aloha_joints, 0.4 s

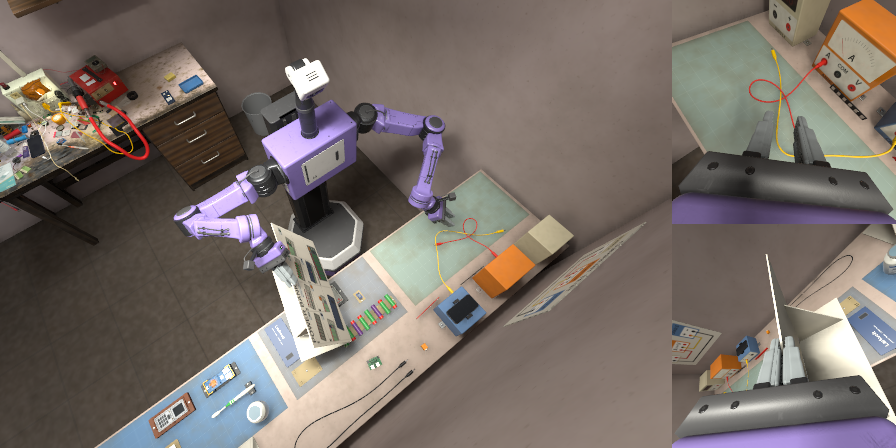R joints 99 96 116 127 62 82 43, 485 -370 390, 81 9 -58, -27 -82 -50, 7. L joints 71 54 102 111 -7 118 55, 580 304 128, 53 48 -70, 67 -74 1, 30. Torso joints 716. Base. Camera 814 -382 1363, -37 22 -90, 59 80 -5
[1.241, 0.944, 1.785, 1.931, -0.115, 2.059, 0.966, 0.32, 1.731, 1.668, 2.023, 2.212, 1.084, 1.439, 0.745, 0.07, 0.716, 0.000, 0.000, 0.000]

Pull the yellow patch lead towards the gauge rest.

[1.132, 0.907, 1.777, 1.852, -0.157, 1.987, 1.060, 0.32, 1.733, 1.672, 2.023, 2.213, 1.089, 1.435, 0.748, 0.00, 0.716, 0.000, 0.000, 0.000]
